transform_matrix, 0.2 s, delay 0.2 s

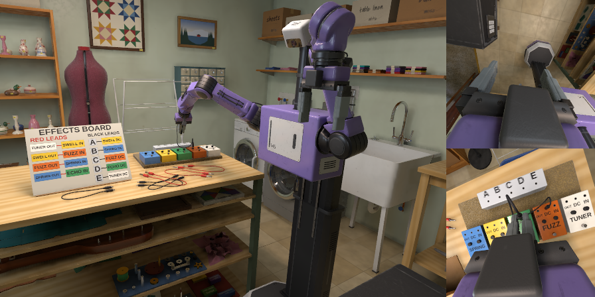R 247 -786 1041, -8 -52 -85, -99 17 -1, 11. L 384 394 1303, 0 0 -100, 0 -100 0, 94. Base. Camera 924 868 1413, -49 -83 -26, -86 50 3
right matrix: -0.144 -0.986 -0.082 0.247 -0.839 0.165 -0.518 -0.786 0.524 -0.006 -0.852 1.041; gripper: 0.011
left matrix: 1.000 0.000 -0.001 0.384 0.000 -1.000 0.000 0.394 -0.001 0.000 -1.000 1.303; gripper: 0.094
base: 0.000 0.000 0.000

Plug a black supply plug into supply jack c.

right matrix: -0.016 -1.000 -0.015 0.258 -0.750 0.022 -0.662 -0.856 0.662 0.001 -0.750 1.010; gripper: 0.000
left matrix: 1.000 0.001 -0.001 0.383 0.001 -1.000 0.000 0.394 -0.001 0.000 -1.000 1.304
